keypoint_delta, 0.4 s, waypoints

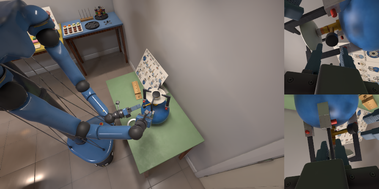R 13 797 426, 33 52 79, -93 2 38, 18. L -61 836 507, 91 -1 42, -20 86 47, 41. Base. Camera 1046, -3 80 59, 100 4 0

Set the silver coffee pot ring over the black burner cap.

R434534530487563445460576435 L505475586472478542474477544 B500500500
